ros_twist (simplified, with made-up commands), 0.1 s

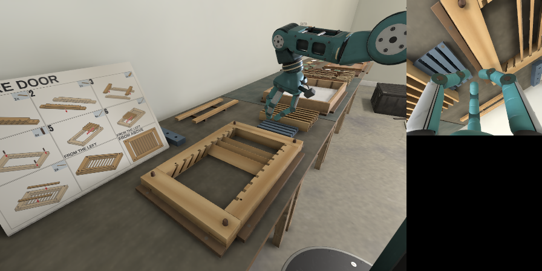R 344 -281 82, 33 2 -95, 94 -4 33, 20, tips 0 -18 153, 16 9 152, -16 9 153. Base. Camera 475 393 357, 15 -86 -48, -99 -16 -2

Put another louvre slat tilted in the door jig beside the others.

twist: {linear: {x: -0.097, y: -0.124, z: -0.006}, angular: {x: -0.56, y: 0.43, z: -0.04}}
gripper: {position: 0.020}
thumb: {thumb_x: 0.000, thumb_y: 0.000, thumb_z: 0.000}
index: {index_x: 0.000, index_y: 0.000, index_z: 0.000}
middle: {middle_x: 0.000, middle_y: 0.000, middle_z: 0.000}
cmd_vel: {linear: {x: 0.000, y: 0.000}, angular: {z: 0.00}}
